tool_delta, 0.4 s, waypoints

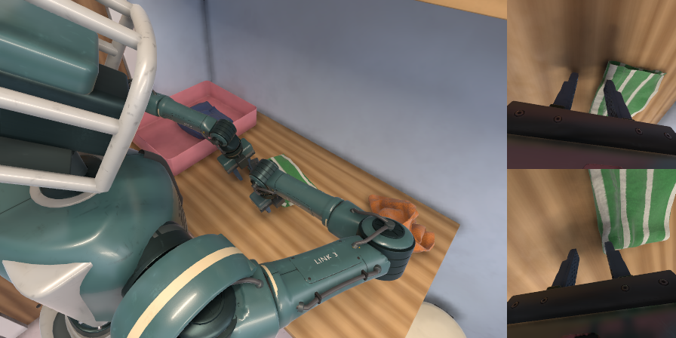R 75 681 504, 19 94 28, 76 -32 56, 42. L -17 683 637, 29 94 15, 76 -32 56, 42. Base. Camera 1475, 1 72 69, 100 -2 0

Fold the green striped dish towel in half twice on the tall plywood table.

R502486490515501502503 L501486490516500499503 B500500500
